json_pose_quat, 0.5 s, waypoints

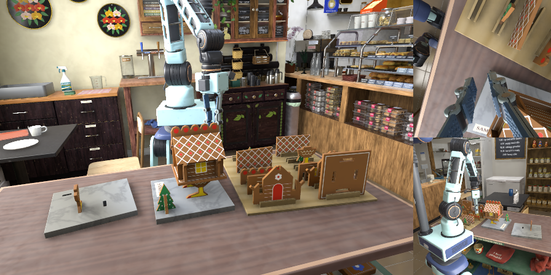R 390 140 172, 1 0 -100, 65 76 1, 22. Base. Camera 1284 114 427, -95 0 -31, 1 100 -4
{"arm": {"position": [0.390, 0.140, 0.172], "rotation": [0.003, 0.347, 0.938, 0.003], "gripper": 0.022}, "base": [0.000, 0.000, 0.000]}

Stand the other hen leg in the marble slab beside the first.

{"arm": {"position": [0.403, 0.332, 0.162], "rotation": [-0.001, 0.542, 0.840, 0.001]}}
